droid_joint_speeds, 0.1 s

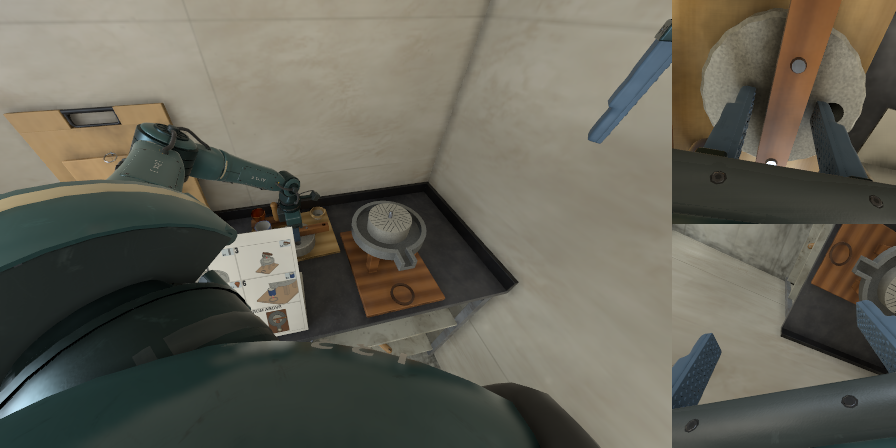R joints 141 19 -109 83 -43 97 -122, 411 -67 572, 0 0 -100, 0 100 0, 110. L joints 79 67 -119 75 -83 51 -28, 419 503 71, 1 0 -100, -57 -82 -1, 46. Torso joints 484. Base. Head 39 45. Camera 92 52 654, 55 45 -71, 63 -77 0

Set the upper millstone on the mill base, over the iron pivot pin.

[0.00, 0.00, 0.00, 0.00, 0.00, 0.00, 0.00, 0.00, 0.00, 0.01, 0.00, 0.01, 0.00, 0.00, 0.00, 0.95, 0.000, 0.000, 0.000, 0.00, 0.00, 0.00]
